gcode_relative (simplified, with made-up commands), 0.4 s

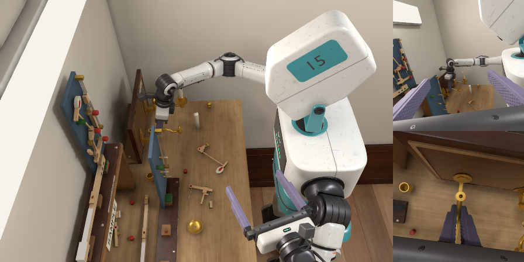R 575 -265 120, 24 0 -97, 2 -100 0, 9. L 246 212 466, 36 -93 -7, -93 -36 -5, 128. Base. Camera 338 705 1275, 5 -64 -77, -100 -1 -6

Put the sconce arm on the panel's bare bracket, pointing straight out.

T1 G91 G1 X-0.3 Y-0.1 Z-24.1 A0.0 B0.0 C0.0 S0.0
